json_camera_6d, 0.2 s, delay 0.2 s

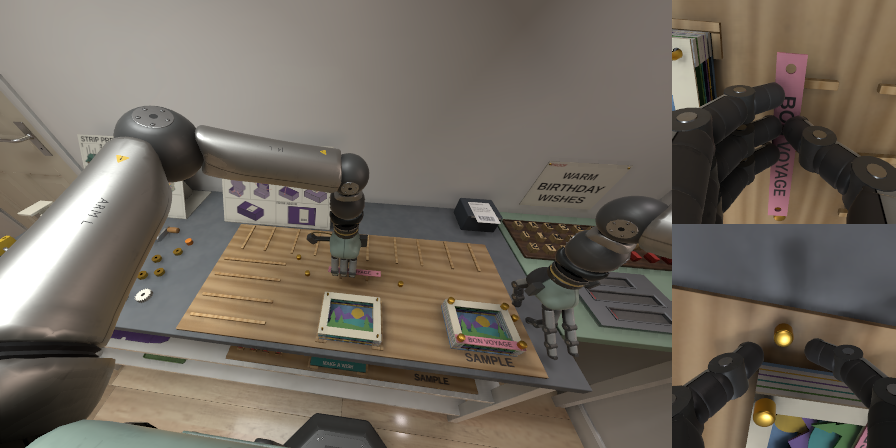R 476 219 565, 2 73 68, 15 67 -73, 26, tips 0 -23 144, 23 103 129, 0 21 146, -23 101 131. L 25 123 635, 1 73 68, 12 -68 73, 0, tips 0 9 145, 23 -9 147, 0 -9 147, -23 -9 147. Base. Camera 604, 0 -73 -69
{"right": {"position": [0.476, 0.219, 0.565], "rotation": [0.989, -0.119, 0.093, 0.149, 0.672, -0.725], "gripper": 0.026, "thumb": [0.000, -0.023, 0.144], "index": [0.023, 0.103, 0.129], "middle": [0.000, 0.021, 0.146], "ring": [-0.023, 0.101, 0.131]}, "left": {"position": [0.025, 0.123, 0.635], "rotation": [-0.993, -0.079, 0.093, 0.122, -0.676, 0.727], "gripper": 0.000, "thumb": [0.000, 0.009, 0.145], "index": [0.023, -0.009, 0.147], "middle": [0.000, -0.009, 0.147], "ring": [-0.023, -0.009, 0.147]}, "base": [0.000, 0.000, 0.000]}

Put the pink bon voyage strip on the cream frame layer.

{"right": {"position": [0.476, 0.219, 0.565], "rotation": [0.989, -0.119, 0.093, 0.149, 0.672, -0.725], "gripper": 0.026, "thumb": [0.000, -0.023, 0.144], "index": [0.023, 0.103, 0.129], "middle": [0.000, 0.021, 0.146], "ring": [-0.023, 0.104, 0.129]}, "left": {"position": [0.010, 0.172, 0.550], "rotation": [-0.993, -0.079, 0.093, 0.121, -0.673, 0.730], "gripper": 0.000, "thumb": [0.000, 0.000, 0.141], "index": [0.023, -0.004, 0.145], "middle": [0.000, -0.004, 0.145], "ring": [-0.023, -0.003, 0.145]}, "base": [0.000, 0.000, 0.000]}
